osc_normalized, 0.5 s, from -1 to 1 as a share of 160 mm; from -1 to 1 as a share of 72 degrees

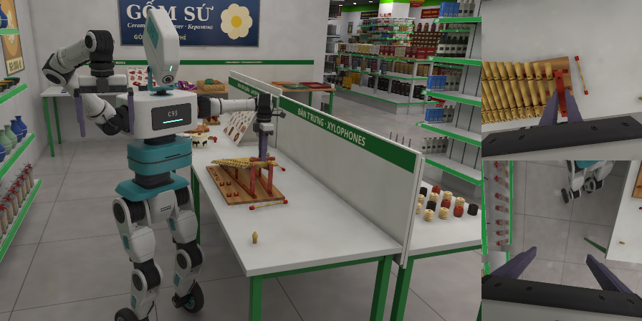R 419 -429 447, 0 0 -100, 50 87 0, 128. L 398 305 202, 0 0 -100, 87 -49 0, 17. Base. Camera 1503 -956 739, -67 68 -31, 71 71 2

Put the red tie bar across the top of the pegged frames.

[0.000, 0.000, 0.000, 0.000, 0.000, 0.000, -1.00, 0.000, 0.000, -0.114, 0.000, 0.000, 0.000, 1.00, 0.000, 0.000, 0.000]
